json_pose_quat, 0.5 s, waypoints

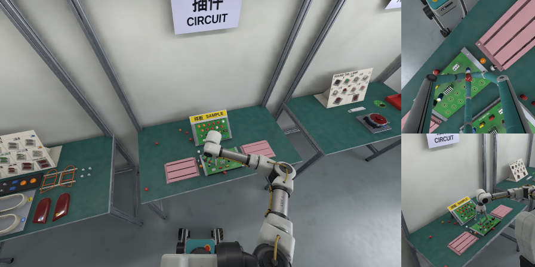R 575 -65 856, 3 2 -100, 87 50 3, 13, tips 0 -12 198, 12 7 199, -11 7 199. Base. Camera 76 -6 1881, 58 0 -81, 0 -100 0
{"arm": {"position": [0.575, -0.065, 0.856], "rotation": [0.007, 0.500, 0.866, 0.015], "gripper": 0.013, "thumb": [0.000, -0.012, 0.198], "index": [0.012, 0.007, 0.199], "middle": [-0.011, 0.007, 0.199]}, "base": [0.000, 0.000, 0.000]}

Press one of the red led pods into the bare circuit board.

{"arm": {"position": [0.665, -0.118, 0.843], "rotation": [0.015, 0.500, 0.866, 0.029], "gripper": 0.025, "thumb": [0.000, 0.012, 0.189], "index": [-0.021, -0.012, 0.182], "middle": [0.022, -0.013, 0.181]}}
